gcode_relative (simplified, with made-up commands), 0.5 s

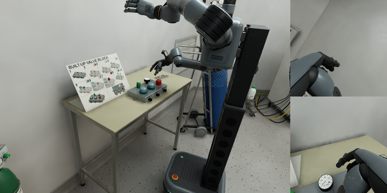R 472 -117 993, 40 42 -82, 60 -79 -11, 50, tips 16 1 123, 28 91 125, 6 44 74, -13 40 66. L 494 166 1439, 74 -64 -21, -67 -67 -32, 96, tips 17 13 122, 29 -106 123, 6 -107 125, -18 -107 121. Base. Camera 31 1163 1493, 32 -82 -47, -92 -39 5

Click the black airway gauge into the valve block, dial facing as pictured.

T1 G91 G1 X-63.2 Y-13.7 Z59.0 A0.0 B0.0 C0.0 S49.6
